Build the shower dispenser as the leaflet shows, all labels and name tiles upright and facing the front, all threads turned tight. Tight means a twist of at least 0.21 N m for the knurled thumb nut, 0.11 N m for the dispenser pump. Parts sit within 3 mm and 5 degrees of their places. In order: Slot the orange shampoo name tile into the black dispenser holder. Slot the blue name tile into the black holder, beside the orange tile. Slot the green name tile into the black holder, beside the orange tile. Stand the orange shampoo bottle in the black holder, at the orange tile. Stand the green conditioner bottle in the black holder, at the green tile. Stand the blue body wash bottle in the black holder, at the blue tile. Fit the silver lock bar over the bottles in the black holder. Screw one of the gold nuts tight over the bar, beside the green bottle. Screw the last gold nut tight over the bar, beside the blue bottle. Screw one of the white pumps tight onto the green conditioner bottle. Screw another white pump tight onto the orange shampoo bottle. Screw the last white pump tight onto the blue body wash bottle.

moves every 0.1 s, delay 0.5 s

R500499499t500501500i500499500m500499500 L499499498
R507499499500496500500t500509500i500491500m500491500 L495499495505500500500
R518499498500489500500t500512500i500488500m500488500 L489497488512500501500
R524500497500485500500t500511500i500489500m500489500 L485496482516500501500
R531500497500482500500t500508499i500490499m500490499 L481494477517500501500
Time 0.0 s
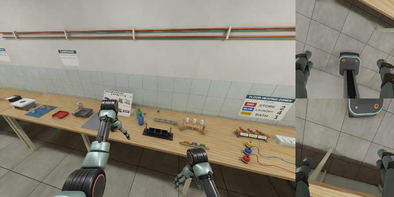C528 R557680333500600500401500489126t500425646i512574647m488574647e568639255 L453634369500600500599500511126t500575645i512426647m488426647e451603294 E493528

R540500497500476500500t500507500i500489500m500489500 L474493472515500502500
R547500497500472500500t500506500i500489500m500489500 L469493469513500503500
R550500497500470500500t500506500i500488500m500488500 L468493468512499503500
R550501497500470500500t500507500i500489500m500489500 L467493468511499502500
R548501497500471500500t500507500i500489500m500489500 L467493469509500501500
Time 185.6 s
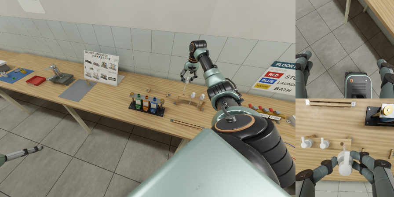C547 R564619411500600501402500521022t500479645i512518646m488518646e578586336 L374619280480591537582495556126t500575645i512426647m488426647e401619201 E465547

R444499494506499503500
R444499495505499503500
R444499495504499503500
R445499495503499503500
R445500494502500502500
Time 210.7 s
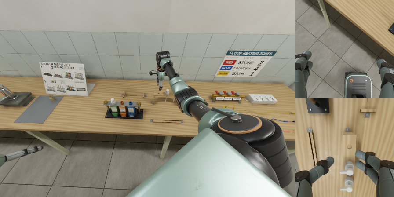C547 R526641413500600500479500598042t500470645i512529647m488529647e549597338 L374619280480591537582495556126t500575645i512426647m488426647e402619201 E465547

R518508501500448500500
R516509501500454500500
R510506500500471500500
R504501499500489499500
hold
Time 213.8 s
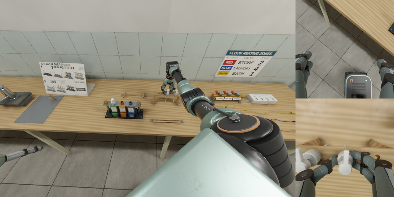C547 R541659416500600500400500496025t500477646i512520647m488520648e554597337 L374619280480591537582495556126t500575645i512426647m488426647e402619201 E465547

R501454499
R500451499
R498450498
R494451496500499500500
R481459492502499501500
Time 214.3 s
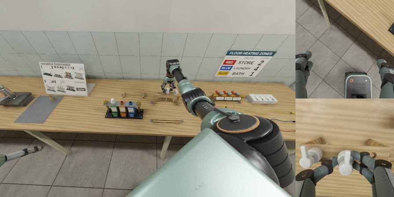C547 R541651416500600500400500496022t500480645i512519646m488519647e556596337 L374619280480591537582495556126t500575645i512426647m488426647e402619201 E465547

R468468487505500502500
R457477483508500503500
R452485481510500504500
R448491480509499505500
R449497481506499505500
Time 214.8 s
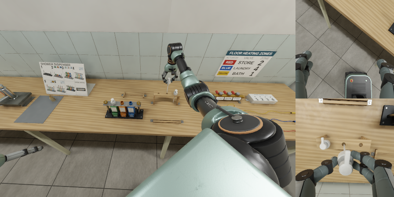C547 R537626415499600502400499495022t500480645i512519646m488519646e556591340 L374619280480591537582495556126t500575645i512426647m488426647e402619201 E465547

R449499482504499504500
R448499482504500504500
R448499481503500504500
R449499482
R448499482500499501500
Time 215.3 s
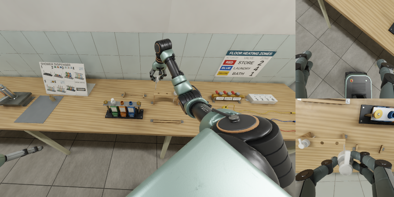C547 R509619405491598518401492493022t500480645i512519646m488518646e548601335 L374619280480591537582495556126t500575645i512426647m488426647e402619201 E465547

R449499482498499500500
R449501482495499498500
R452502484492499496500
R462503488489499494500
R472503492487500492500
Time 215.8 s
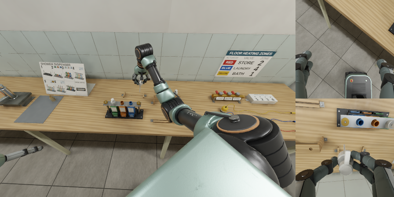C547 R480619396487597520401489492022t500480645i512519646m488518646e526605328 L374619280480591537582495556126t500575645i512426647m488426647e402619201 E465547

R477504493491500493500
R477505491
R484504492499500500500
R494501496
hold
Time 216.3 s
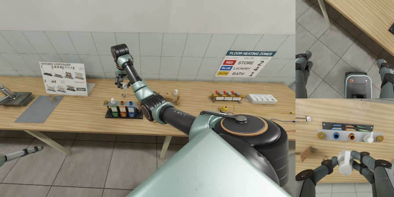C547 R460621390497600504400497493022t500480645i512519646m488518646e505592327 L374619280480591537582495556126t500575645i512426647m488426647e402619201 E465547

hold
hold
hold
hold
R502499499
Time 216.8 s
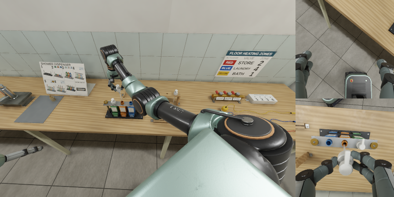C547 R452622387499600500400499493022t500480645i512519646m488518646e500586327 L374619280480591537582495556126t500575645i512426647m488426647e402619201 E465547

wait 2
R502503500500497501500
R502507500500495502500
R502510499500496502500
R501511499
R501517499
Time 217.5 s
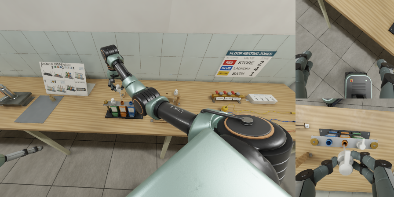C547 R453623387499600500400499492022t500480645i512519646m488518646e500587327 L374619280480591537582495556126t500575645i512426647m488426647e402619201 E465547

R501524499
R502529499
R502530500
R502529500
R502529499
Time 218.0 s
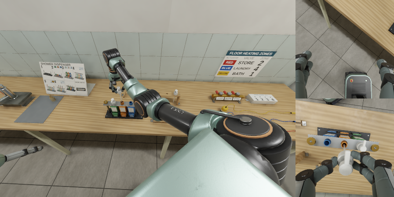C547 R453631387497600500401497487022t500480645i512519646m488518646e502590326 L374619280480591537582495556126t500575645i512426647m488426647e402619201 E465547

R502528498
R501525499
R501518499
R501510499
R502504499
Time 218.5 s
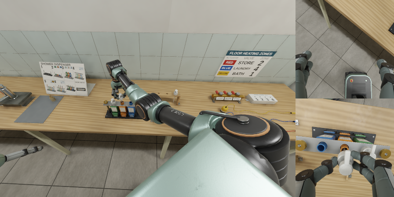C547 R453646387497600500401497487022t500480645i512519646m488518646e503594324 L374619280480591537582495556126t500575645i512426647m488426647e402619201 E465547

hold
hold
hold
R501500499500523500500
R501500499500546500500
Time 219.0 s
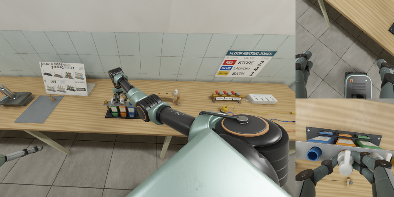C547 R453655387497600500401497487022t500480645i512519646m488518646e503594324 L374619280480591537582495556126t500575645i512426647m488426647e402619201 E465547

R501501499500555500500
R501501499500557500500
R501501499500556500500
R501501499500556500500
R501501499500556500500
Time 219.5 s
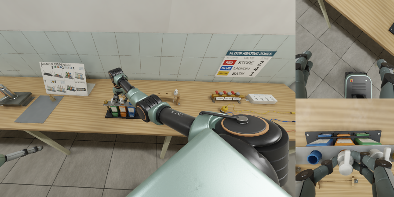C547 R452655388497600501402497519022t500480645i512519646m488518646e503595324 L374619280480591537582495556126t500575645i512426647m488426647e402619201 E465547

R501501499500557500500
R501501499501558500500
R501501500501556500500
R501501500500557500500
R501500500500556500500
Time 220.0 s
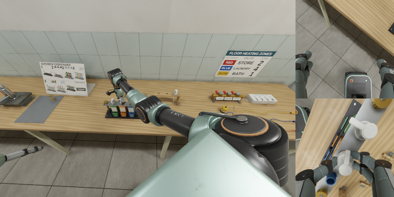C547 R452655387499600503468497595022t500480645i512519646m488518646e502595323 L374619280480591537582495556126t500575645i512426647m488426647e402619201 E465547

R501500500500557500500
R501501501500556501500
R501500501501556501500
R502500501501556500500
R502501501500557500500
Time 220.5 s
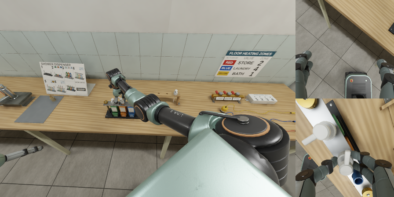C547 R452655387502600502567497574022t500480645i512519646m488518646e501592324 L374619280480591537582495556126t500575645i512426647m488426647e402619201 E465547

R502501501500558500500
R502500501500551500500
R502500500500531500500
hold
hold
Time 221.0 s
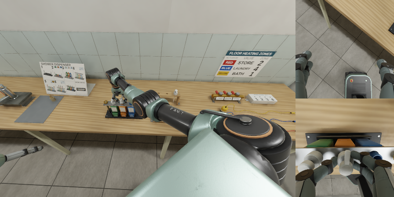C547 R452655388503600499595497470022t500480645i512519646m488519646e500588326 L374619280480591537582495556126t500575645i512426647m488426647e402619201 E465547

Rt500518493i500485495m500484495
Rt500508497i500493498m500493498
Rt500499500i500501500m500501500
R502500500500496500500t500498500i500502500m500502500
R502500499500476500500t500497500i500502500m500503500
